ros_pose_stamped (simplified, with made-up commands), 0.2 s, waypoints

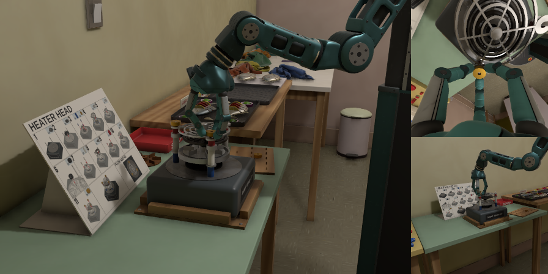R 476 -312 206, 0 0 -100, -66 75 0, 25, tips 0 -21 153, 18 10 153, -18 10 153. Base. Camera 1310 316 517, -75 -58 -30, -61 79 1
pose: {position: {x: 0.4755, y: -0.3119, z: 0.2059}, orientation: {x: -0.352, y: 0.936, z: -0.001, w: 0.000}}
gripper: {position: 0.0247}
thumb: {thumb_x: 0.0000, thumb_y: -0.0209, thumb_z: 0.1528}
index: {index_x: 0.0176, index_y: 0.0101, index_z: 0.1529}
middle: {middle_x: -0.0180, middle_y: 0.0104, middle_z: 0.1528}
base: {forward: 0.0000, left: 0.0000, turn_left: 0.000}

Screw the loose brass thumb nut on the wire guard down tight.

pose: {position: {x: 0.4750, y: -0.3111, z: 0.2058}, orientation: {x: -0.336, y: 0.942, z: -0.001, w: 0.000}}
gripper: {position: 0.0082}
thumb: {thumb_x: 0.0000, thumb_y: -0.0198, thumb_z: 0.1525}
index: {index_x: 0.0138, index_y: 0.0078, index_z: 0.1529}
middle: {middle_x: -0.0130, middle_y: 0.0074, middle_z: 0.1528}
